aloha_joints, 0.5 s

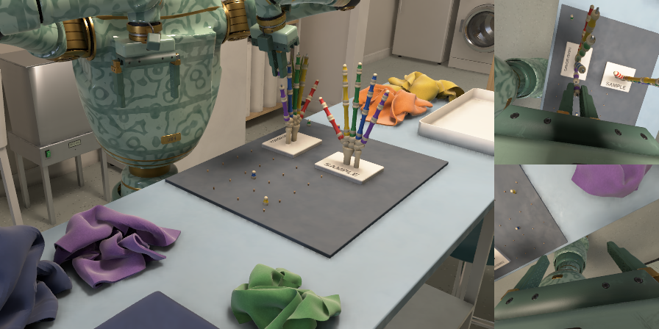R joints 125 44 -88 126 -105 116 -135, 381 -156 1040, 0 0 -100, 0 -100 0, 110. L joints 124 44 -89 131 -118 140 -42, 348 214 1036, -7 29 -96, 96 26 1, 12. Torso joints 242. Base. Camera 1374 -590 1391, -74 52 -43, 56 83 2
[2.171, 0.776, -1.550, 2.281, -2.060, 2.452, -0.725, 0.11, 2.183, 0.768, -1.544, 2.202, -1.828, 2.016, -2.359, 1.00, 0.242, 0.000, 0.000, 0.000]

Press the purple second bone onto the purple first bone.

[2.135, 0.784, -1.569, 2.307, -2.083, 2.430, -0.698, 0.00, 2.183, 0.768, -1.544, 2.202, -1.828, 2.017, -2.358, 1.00, 0.242, 0.000, 0.000, 0.000]
